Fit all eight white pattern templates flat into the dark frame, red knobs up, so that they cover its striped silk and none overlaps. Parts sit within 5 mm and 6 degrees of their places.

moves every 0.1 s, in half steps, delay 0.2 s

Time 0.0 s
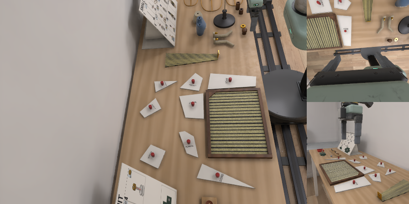C553 R572694485500600500509500600110e639592527

hold
B500502500
B500508500
B500517500
B500526500
B500533500
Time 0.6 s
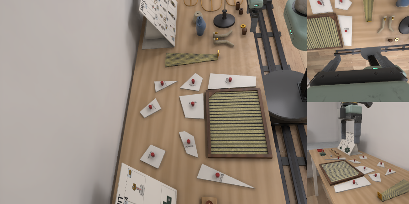C553 R571694482500600500509500600110e639592524

B500540500
B500547500
B500553500
B500557500
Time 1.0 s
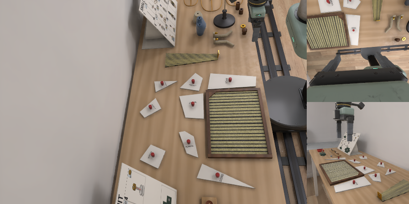C553 R570694464500600500509500600110e637592506

B500561500
B500565500
B500567500
B500568500
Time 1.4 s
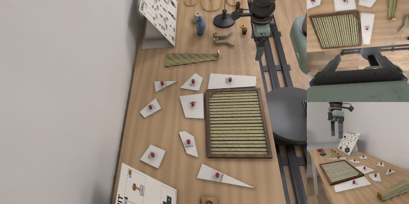C553 R568694441500600500509500600110e636592487

B500568500
B500568500
B500566500
B500563500
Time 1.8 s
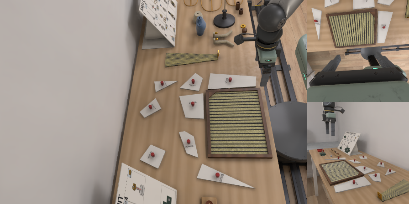C553 R565694406500600500509500600110e632592449

B500559500
B500554500
B500549500
B500542500
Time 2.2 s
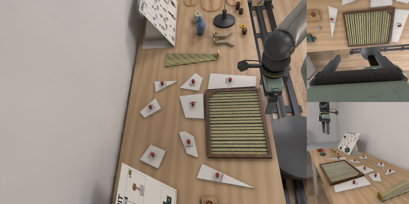C553 R563694383500600500509500600110e631592428

B500535500
B500528500
B500521500
B500513500
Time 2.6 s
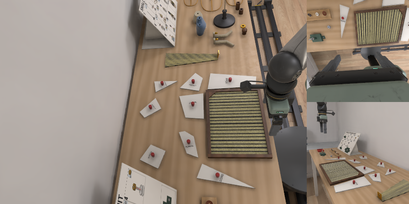C553 R561694365500600500509500600110e629592408

hold
hold
hold
hold
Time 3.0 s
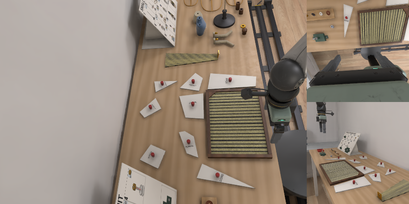C553 R561694360500600500509500600110e628592402

hold
R500500504500502500460
R498500524500510500460
R495500549500522500460
R493500577500536500468
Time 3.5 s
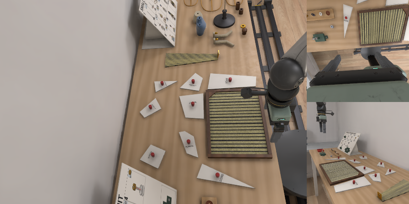C553 R561694361500600500509500600095e628592403

R491500599500544500500
R490502609500548500500
R491504611500550500500
R491508611500552500500
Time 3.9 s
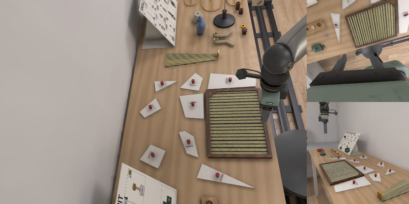C553 R559694380500600500538500592065e633591408

R492512612502552499500
R490516613502550499500
R491520611502550499500
R490526609503550501500
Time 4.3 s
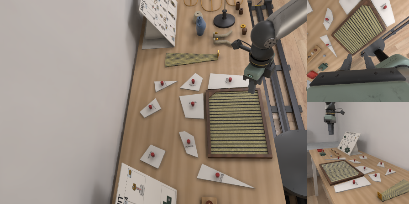C553 R557696402500600499568500573038e634591410

R489532607501548502500
R490540604500546500500
R490546602500546500500
R492556596503544501500
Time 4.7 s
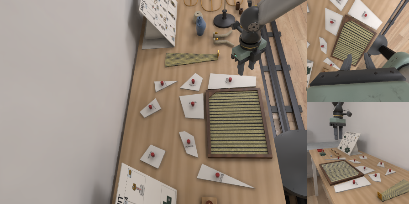C553 R555702426500600500591500543038e628592412

R494566591503540501500
R493576582500536500500
R492584571500532500500
R494594558501528502500
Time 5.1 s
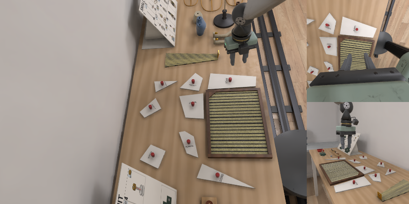C553 R553714448500600500600500510038e613596416

R497600548501522502500
R496602534503514501500
R497602523503510501500
R497584511
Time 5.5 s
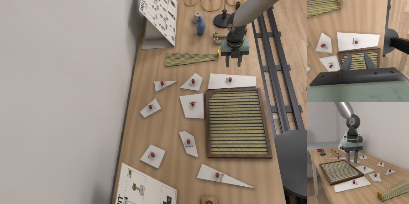C553 R552735462500600499599500488038e594606425

R500562504498502501500
R500538500
R499522498
hold
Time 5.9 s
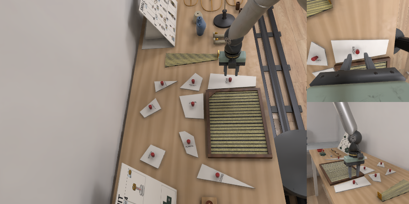C553 R551754465500600500598500482038e582617433

hold
hold
R499510498
R499522498
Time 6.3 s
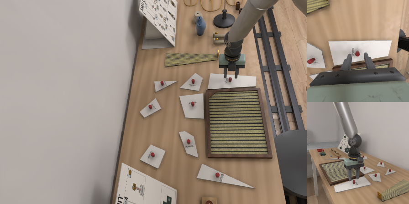C553 R551756465500600500598500482038e581618434

R499526498
R500524500
R500516500503500501500
R500508500
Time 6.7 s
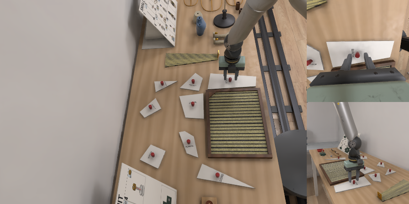C553 R551761465500600500598500483038e578622436

R500504500
hold
hold
hold
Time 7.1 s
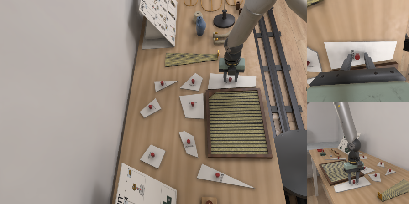C553 R551763465500600501598500483038e578622436

R500500500500500500462
hold
hold
hold
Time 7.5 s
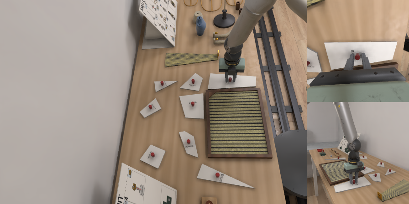C553 R551763465500600501598500483015e578622436

R500486500500498500500
R501464497500496500500
R500450484500484500500
R497450465500464500500
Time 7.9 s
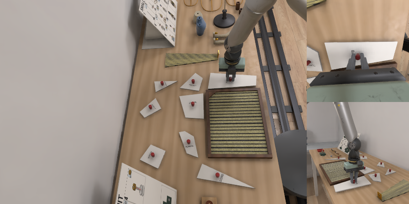C553 R551761465500600501599500484014e578621436

R496462452499446498500
R498478444499438498500
R499490441500436500500
R496496440500434500500
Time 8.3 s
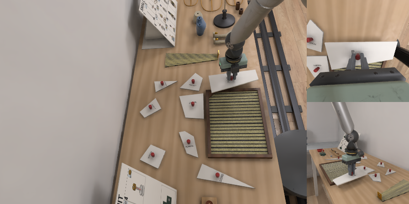C553 R551751457500600500599500515014e585614430

R496498440500434500500
R496500440499436498500
R497500442500436500500
R497500442498434501500
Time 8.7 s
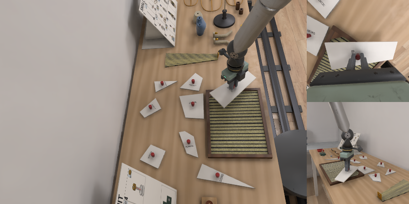C553 R550750441500600500575500566014e587611425

R498498439498434501500
R498500439500436500500
R496500440500434500500
R497500442500434500500
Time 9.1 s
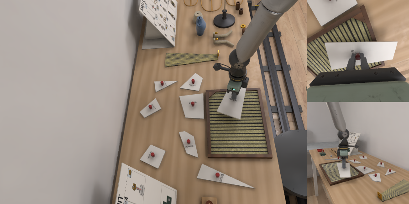C553 R550750430499600500538500592014e588610423

R499500441500436500500
R498500439500436500500
R497500442500434500500
R497500442500434500500
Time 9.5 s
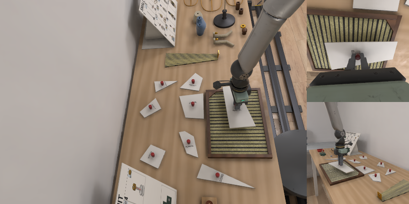C553 R549750416499600500488500599014e588609419

R496500440499436498500
R498500439499434498500
R497498442500434500500
R496498440499436503500
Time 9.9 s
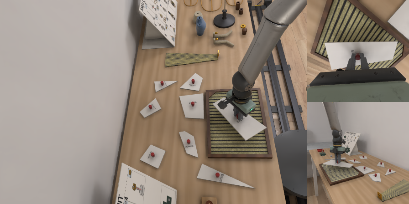C553 R549750401500600500435501576014e586610415

R496500440498436501500
R497502442500434500500
R498506444500438500500
R497512446500442500500
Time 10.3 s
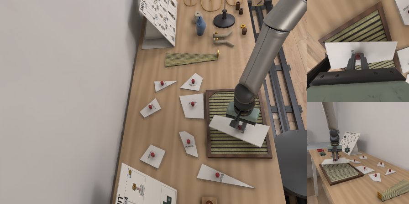C553 R548750388500600500406500534014e584612412

R499520462500456500500
R500528479500478500500
R500528491500492500500
R499520498
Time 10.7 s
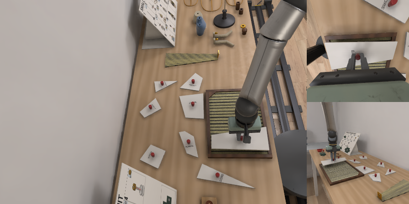C553 R548754380500600500400500503014e580615410

R500512500
R500506500
R500504500
hold
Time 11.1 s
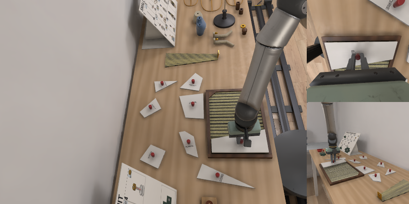C553 R548758379500600500400500501014e577619407

hold
hold
R499502503
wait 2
R500500500
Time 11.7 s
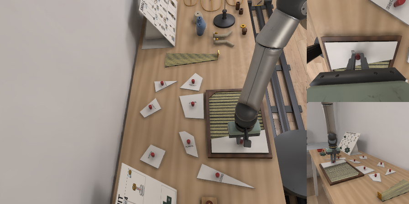C553 R548759379500600500400500501014e577619407

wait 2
R500504500
R500508500
R499508498
R499506498
R499504498
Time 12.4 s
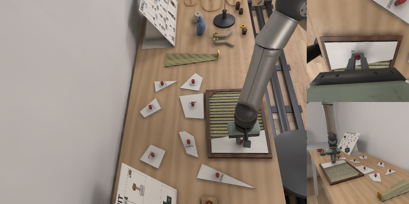C553 R547760380500600500400500501014e576620407

hold
hold
R500500500500500500524
hold
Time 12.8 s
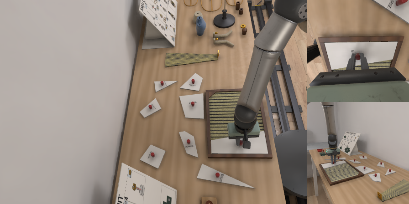C553 R547761379500600500400500501014e575620406

hold
hold
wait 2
R498478497
R491458489500506500500
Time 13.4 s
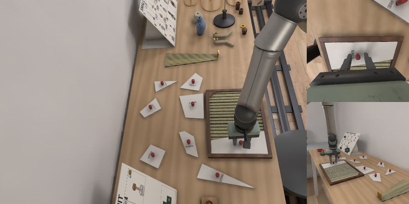C553 R547761379500600500400500501038e575620406

R469462465500524500500
R444478437500542500500
R431490422500552500500
R427496419500556500500
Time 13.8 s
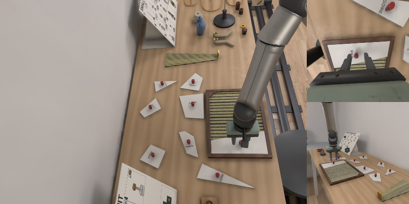C553 R544754376500600500400500510038e578618407

R427502419500554500500
R434506423500550500500
R448510440500540500500
R463514459501528502500
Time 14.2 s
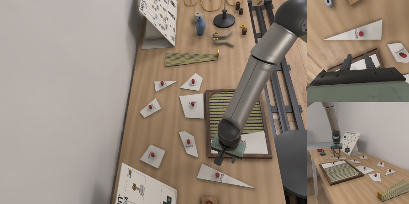C553 R528753358500600500413500549038e573625395

R482514480499514503500
R494512494498504501500
hold
R500502500
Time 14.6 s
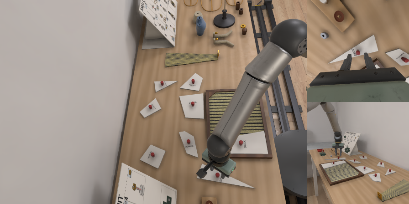C553 R520756348500600500426500568038e569632387

hold
hold
R500510500
R500520500
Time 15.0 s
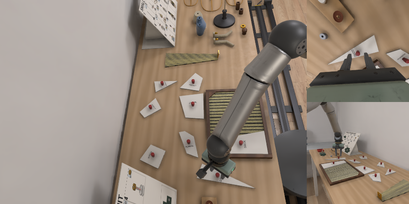C553 R520757348500600500426500568038e569633387

R499526498
R499524498
R500516500
R500508500
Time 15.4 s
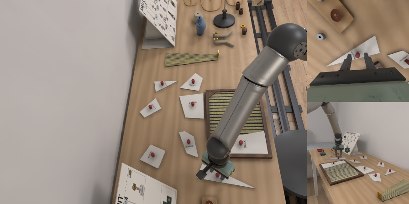C553 R520760348500600500426500568038e568635386

R500504500
hold
hold
hold
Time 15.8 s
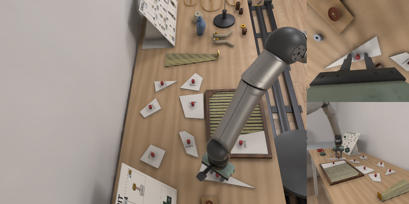C553 R520763348500600500426500568038e567637386

R500500500500502500462
hold
hold
hold
R501486502
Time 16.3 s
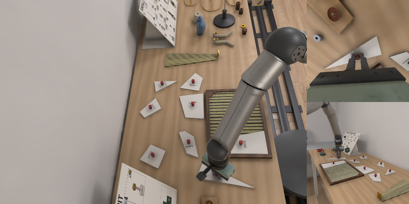C553 R520763348500600500427500568014e567637386

R502462503500498500500
R509448525500494500500
R523448561500486500500
R535460591500480500500
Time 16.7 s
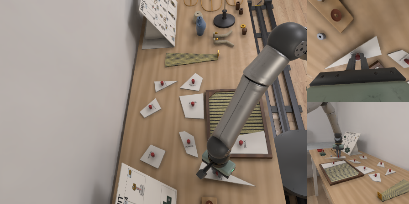C553 R520757349500600500426500567014e568634387

R540480604500478500500
R541494606502478499500
R542498607502476499500
R541504606502476499500
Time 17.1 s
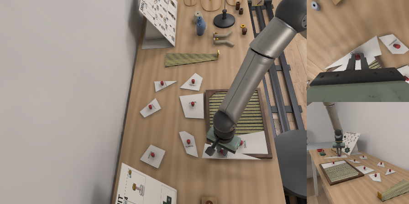C553 R528750369499600500417500555014e574622399

R539512598499480498500
R528520571499484498500
R515530540
R506532515502498499500
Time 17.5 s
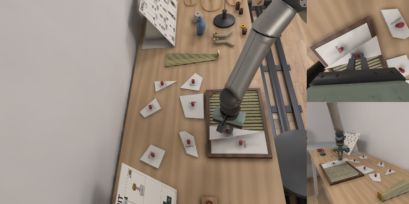C553 R536752391500600499409500541014e578617413

R500522504
R498510501501500502500
R499506498
R501504497
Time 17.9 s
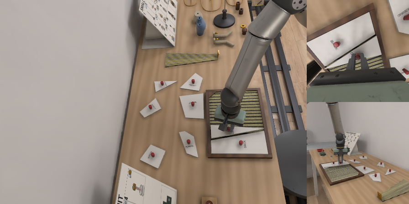C553 R537758395500600500408500538014e576620415

R500502500
hold
hold
R500500500
hold
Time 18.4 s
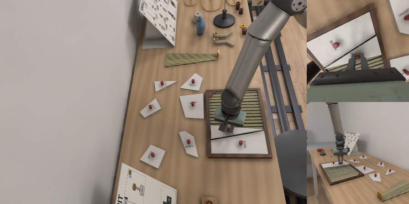C553 R537758394500600500408500538014e575620415

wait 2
R502502499
R502506499
R500510500
R497510499
R498506497
R498504497
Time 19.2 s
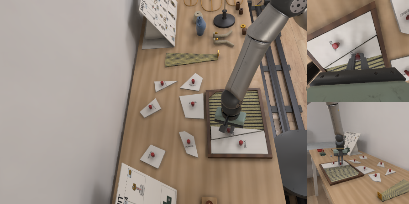C553 R538760394500600500408500538014e575621414

hold
hold
hold
R500500500500500500524
hold
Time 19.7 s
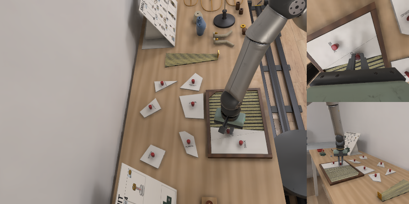C553 R537761394500600500408500539014e574622414

hold
hold
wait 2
R499478503
R493458508
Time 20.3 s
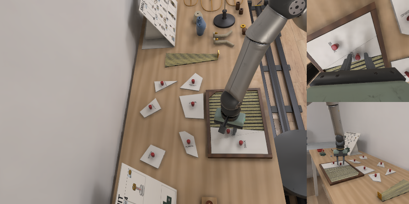C553 R537761394500600500408500539038e574622414

R470462537
R447478564500498500500
R435490580500496500500
R432496584500496500500
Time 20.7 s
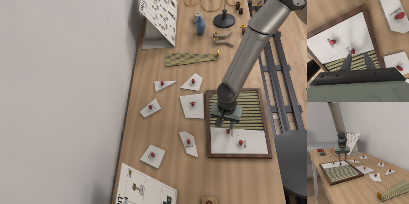C553 R532754399500600500408500538038e577619418

R431500585500496500500
R431502585500496500500
R434502583500496500500
R439504575
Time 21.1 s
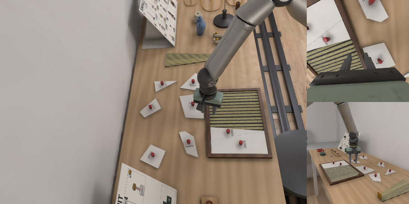C553 R517753418500600500406500535038e574624431

R451510560
R466514542501498502500
R484514520
R494512506
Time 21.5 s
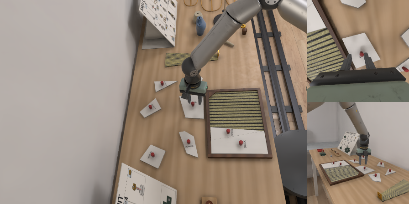C553 R504755434500600500406500533038e570635442

hold
R500502500
hold
hold
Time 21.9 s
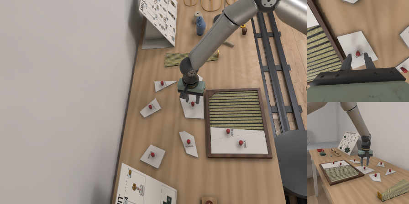C553 R503757435500600500406500533038e569636442

R500510500
R500520500
R500526500
R500522500
R501516502
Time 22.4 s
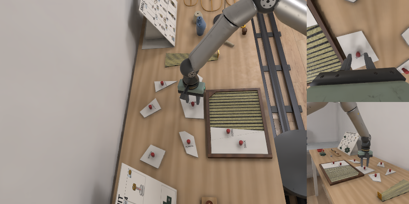C553 R504760435500600500406500533038e568638442

R501510502
R500504500
hold
R500500500
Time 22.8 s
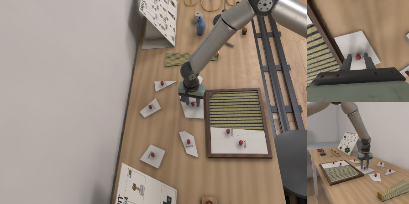C553 R504763435500600500406500533038e567639442

hold
hold
hold
R500500500500500500462
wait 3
